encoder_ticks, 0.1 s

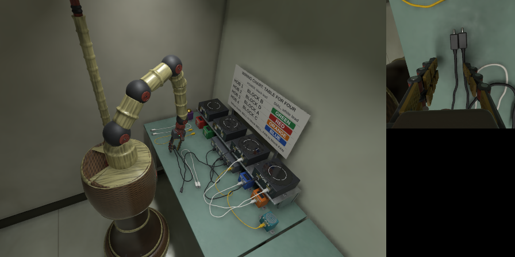R joints -31 41 21 110 18 18 -81, 379 244 47, -19 -1 -98, 98 8 -19, 50. Torso joints 378. Base. Camera 124 -779 1164, 27 71 -65, 95 -30 7
1691,2519,2283,3296,2248,2258,1130,50,378,0,0,2048

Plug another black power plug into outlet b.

1696,2537,2287,3284,2240,2280,1108,50,378,0,0,2048
